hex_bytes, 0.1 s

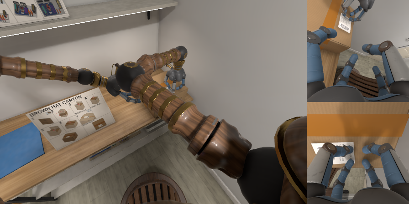R 158 653 666, -1 100 0, 98 1 -21, 41, tips 0 -31 179, 30 0 179, 0 30 179, -31 0 179. L -99 525 506, 86 49 14, 47 -87 15, 23, tips 0 29 178, 84 0 179, 0 -13 179, -85 0 179. Base. Camera 847, 0 78 62, 100 0 0

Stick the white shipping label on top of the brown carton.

7B37AD7C7800800800C91800800800800800800800800800800800800800800800800800800E2D800800800800800800800800800800800800800800800
